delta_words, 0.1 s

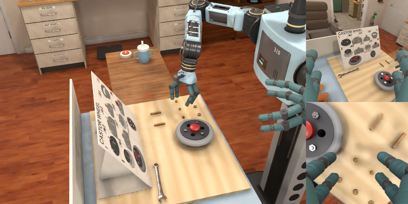R 90 817 1057, -18 96 -22, -78 0 63, 59, tips 18 -38 131, 19 37 131, -19 37 131, -19 -38 131. L 267 496 606, -88 27 38, 37 -11 92, 112, tips 19 66 131, 19 -66 131, -19 -66 131, -19 66 131. Base. Camera 942, -3 62 79, 100 4 0

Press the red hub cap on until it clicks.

R left 19 up 7 away 61 tipnear 5 cw 9 tipleft 5 open 1t500500500i500500500m500500500r500500500 L right 0 tipaway 0 B500500500
